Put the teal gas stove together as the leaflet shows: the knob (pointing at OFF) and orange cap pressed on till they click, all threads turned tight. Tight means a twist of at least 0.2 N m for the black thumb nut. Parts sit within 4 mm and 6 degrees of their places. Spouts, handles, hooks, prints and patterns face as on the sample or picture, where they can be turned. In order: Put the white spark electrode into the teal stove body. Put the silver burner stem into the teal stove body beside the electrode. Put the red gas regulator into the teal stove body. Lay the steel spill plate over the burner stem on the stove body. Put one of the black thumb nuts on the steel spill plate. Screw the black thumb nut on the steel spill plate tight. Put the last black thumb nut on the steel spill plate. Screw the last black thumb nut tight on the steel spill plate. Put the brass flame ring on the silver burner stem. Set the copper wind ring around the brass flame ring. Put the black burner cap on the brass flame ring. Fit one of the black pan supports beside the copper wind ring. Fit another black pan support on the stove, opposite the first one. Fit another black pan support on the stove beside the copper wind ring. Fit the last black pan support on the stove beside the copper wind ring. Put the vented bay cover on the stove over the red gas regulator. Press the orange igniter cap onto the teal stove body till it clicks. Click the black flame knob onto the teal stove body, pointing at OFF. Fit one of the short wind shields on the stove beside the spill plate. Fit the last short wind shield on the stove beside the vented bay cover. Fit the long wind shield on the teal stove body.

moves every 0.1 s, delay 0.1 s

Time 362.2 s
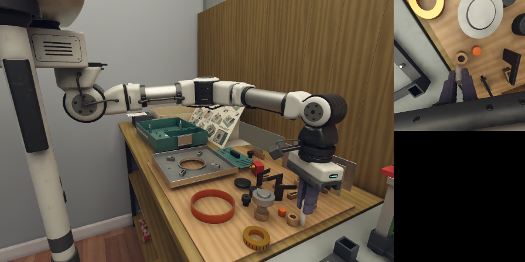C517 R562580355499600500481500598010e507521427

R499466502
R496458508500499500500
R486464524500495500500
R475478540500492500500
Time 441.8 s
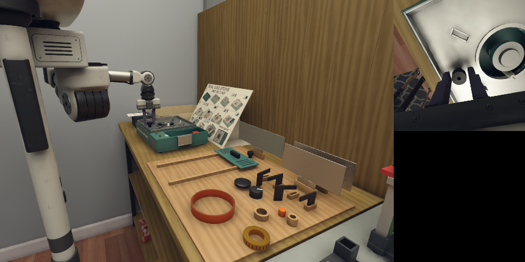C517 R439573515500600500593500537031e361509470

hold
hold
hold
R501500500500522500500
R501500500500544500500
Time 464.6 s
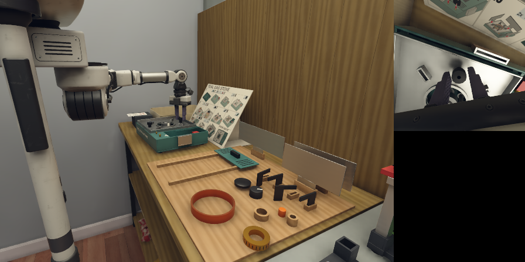C517 R478571537500600500593500463032e399516491

R500500500500445500500
R500500500499445500500e501499500
R500500500499445500500
R500500500500445501500
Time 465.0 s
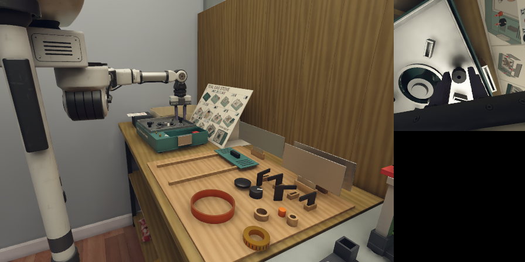C517 R478571537500600500592500539032e399514491

R500500500500445501500
R500500500500446500500
R500500500500446500500
R500500500500445500500
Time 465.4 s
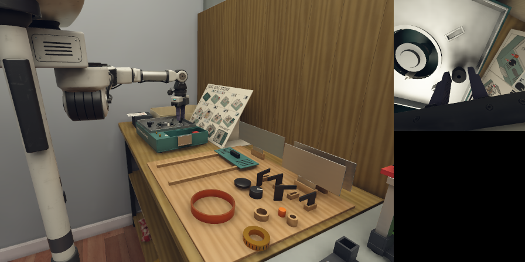C517 R478571537500600500540500592032e400512491

R500499500500448500500
R500500500500466500500
hold
hold
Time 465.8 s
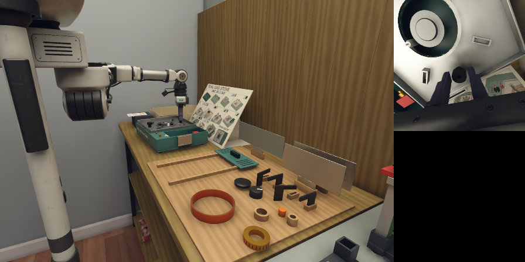C517 R478571537499600500482499598032e400510491

R500500500499500500468
hold
hold
hold
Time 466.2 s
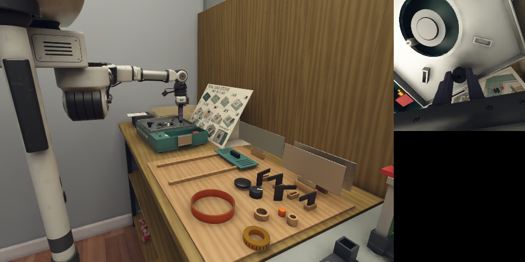C517 R477571537499600500481500598024e400510491

hold
hold
R500500500500522500500
R500500500501543500500
R500500500501554499500e497509501
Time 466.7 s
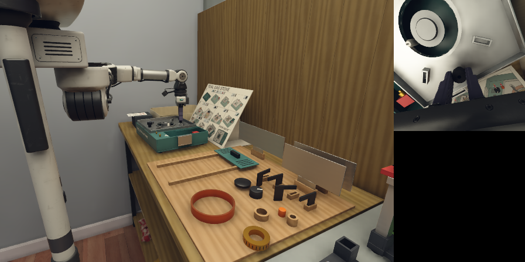C517 R477571537499600500491500600023e400510491

R500500500500554499500
R500500500500555499500
R500500500501555499500
R500500500501555499500
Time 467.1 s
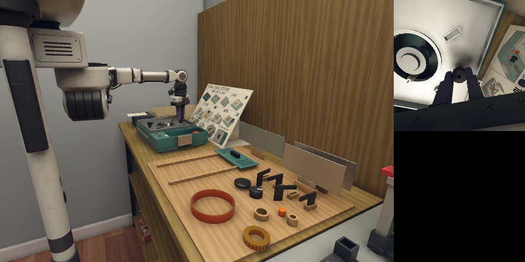C517 R477571537499600500562500578023e400513491

R500500500500555499500
R500500500500555499500
R500500500500555499500
R500500500500555499500
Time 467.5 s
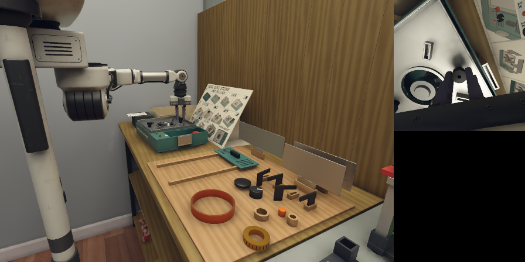C517 R477571537500600500599500512023e399515491

R500500500500555499500
R500500500500555499500
R500500500500555499500
R500500500500555499500
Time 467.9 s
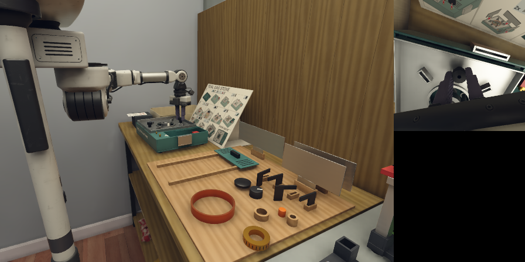C517 R477571537500600500580501440023e399516491

R500500501500555499500e500507501
R500500501500555499500
R500500501500554500500
R500500500500554500500
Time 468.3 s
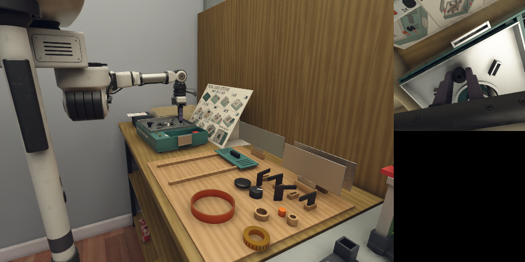C517 R477571537500600500515500401023e399518492

R501500500500555500500
R501500500500555500500
R501500500500555500500
R501500500500555500500
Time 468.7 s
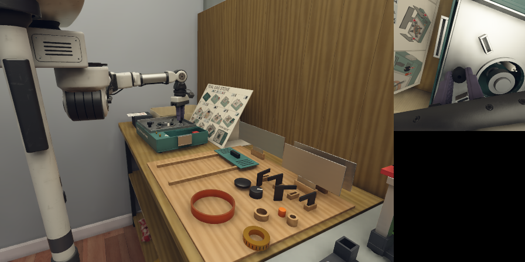C517 R477571537500600500442500418023e399519492

R501500500500555499500
R501500500500555499500
R501500500500555500500
R501500500500555499500
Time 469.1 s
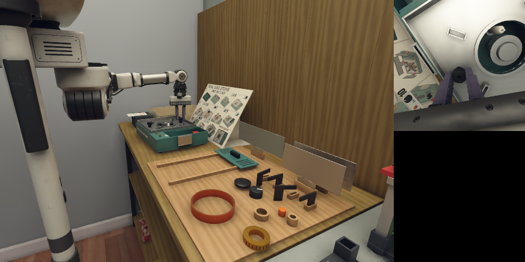C517 R477571537500600500402500481023e399520492

R501501500500555499500e499507500
R501501500500555499500
R501501500500552499500
R500501500500534500500
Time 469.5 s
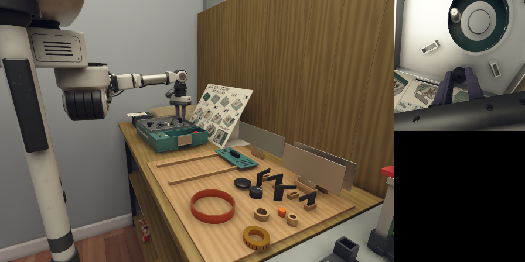C517 R477571537499600500417500555023e400521492

hold
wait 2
R500500500500500500510
R500500500500500500508
hold
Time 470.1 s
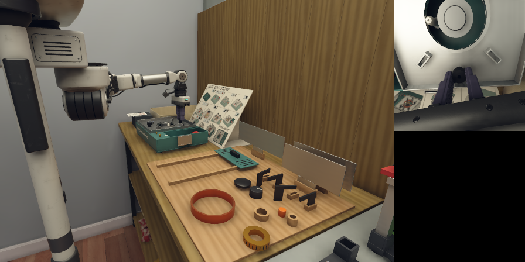C517 R477571537499600500437500577023e400521492

hold
hold
hold
R500500500500489500500
R500500500500468500500
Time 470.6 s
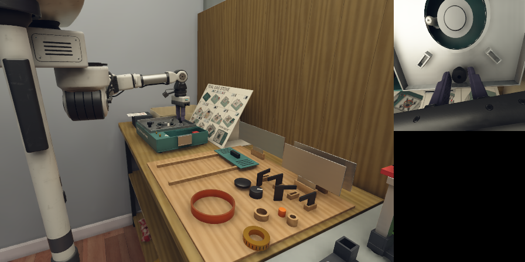C517 R477571537499600500437500577031e400521492

R500500500500452500500
R500500500500446500500
R500500500500445500500
R500500500500445500500
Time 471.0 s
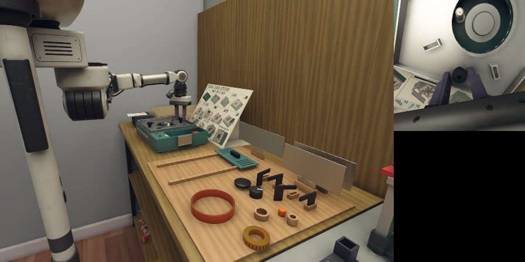C517 R477571537499600500405499531031e400521492

R500500500500445500500
R500500500500445500500
R500500500500445500500
R500500500500445500500
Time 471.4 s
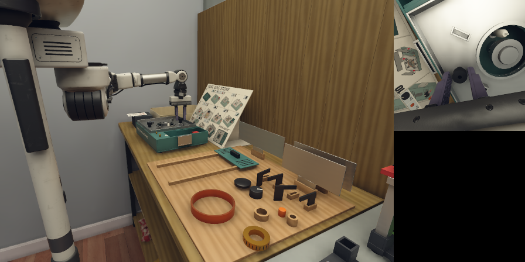C517 R478571537500600500410500456031e399520492

R500500500500445500500e499503500
R500500500500445500500
R500501500500446500500
R500501500500446500500
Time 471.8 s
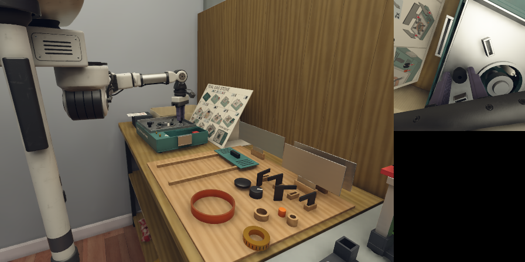C517 R478571537500600500466500406031e399520492

R500500500500445500500
R500500500500445500500
R500500500500445500500
R500499500500445500500
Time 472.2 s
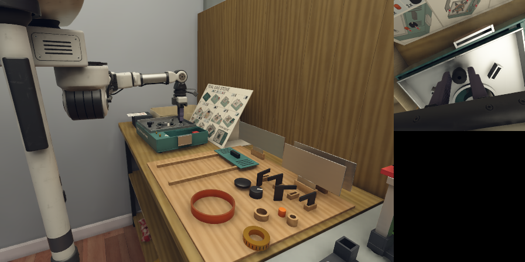C517 R477572537500600500541500409031e399519492

R500499500500445500500
R500500500500445500500
R500501500500445500500
R500500500500445500500
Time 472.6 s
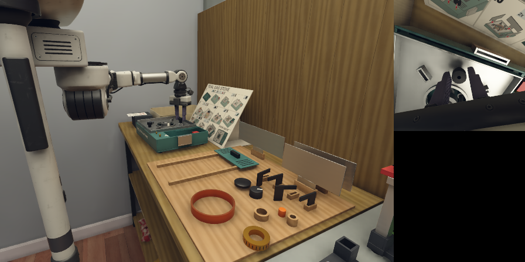C517 R478571537500600500593500464031e399517492

R500500500500446500500
R500500500500446500500
R500500500500445500500
R500500500500445500500
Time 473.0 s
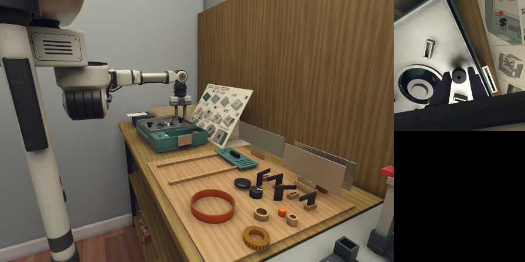C517 R478572537500600501592500538031e399515491

R500500500500445500500
R500500500500445500500
R500499500499445500500
R500500500499445500500
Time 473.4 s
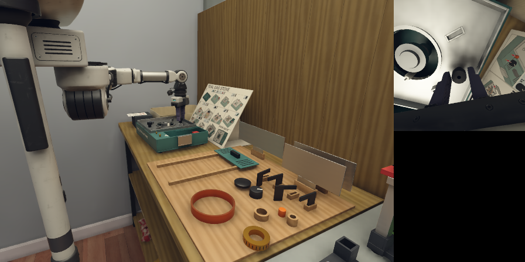C517 R477572537500600501539500592031e399513491

R500500500500457500500
R500500500500477500500
hold
hold
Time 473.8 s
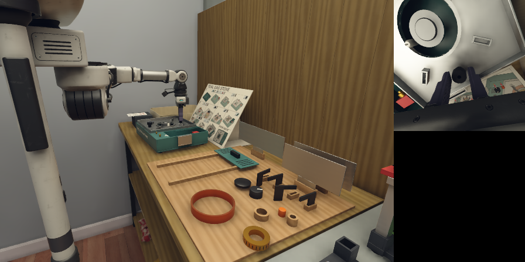C517 R478571537500600500482500598031e400511491

R500500500500501500469
hold
hold
hold
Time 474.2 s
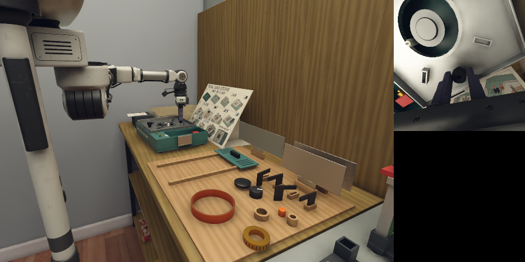C517 R477571537500600500482500598025e400511491

hold
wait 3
R500500500500521500500
R500500500500542500500
R500500500500554500500
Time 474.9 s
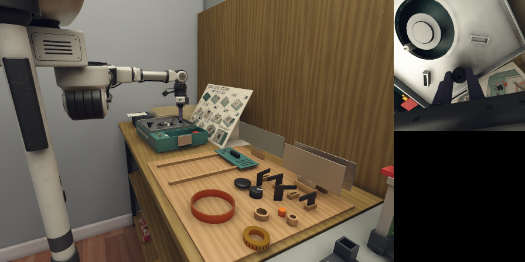C517 R477571537500600500500500600024e400511491

R500500500500555500500
R500500500500555500500
R500500500501555499500
R500500500500555499500e498507500
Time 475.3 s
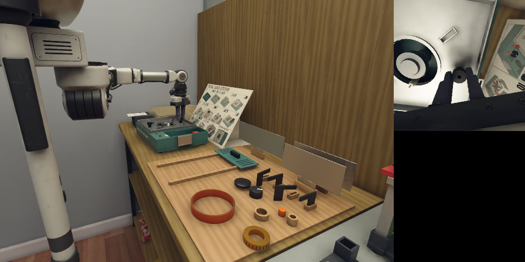C517 R477572537499600500570500572024e400513491

R500500500500555499500
R500500500501555499500
R500500500501555499500
R500500500500555499500
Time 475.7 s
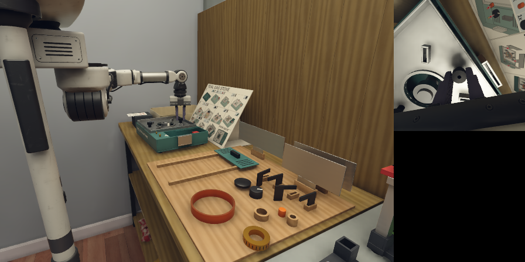C517 R477572537500600500600500503024e399515491

R500500501500555499500
R500501501500555499500
R500501501500554499500
R500501501500554499500
